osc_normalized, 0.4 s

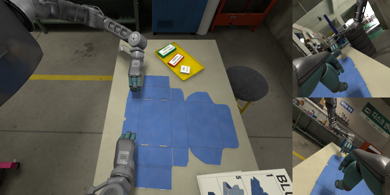R 487 -86 92, -7 40 -91, -18 90 41, 30, tips 15 24 124, 21 69 126, 4 69 125, -12 70 122. L 430 188 90, 9 -39 -92, -19 89 -40, 30, tips 15 -24 125, 21 -69 126, 4 -69 125, -12 -70 122. Base. Camera 603 -172 667, -15 48 -87, 97 26 -2

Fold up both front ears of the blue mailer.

[0.071, -0.317, -0.236, -0.058, -0.011, -0.001, 0.37, 0.000, 0.000, 0.000, 0.000, 0.000, 0.000, 0.000, 0.000, 0.000, 0.000, 0.000, 0.000, -0.071, 0.316, -0.235, 0.046, 0.016, 0.000, 0.36, 0.000, 0.000, 0.000, 0.000, 0.000, 0.000, 0.000, 0.000, 0.000, 0.000, 0.000, 0.000, 0.000, 0.000, 0.000]
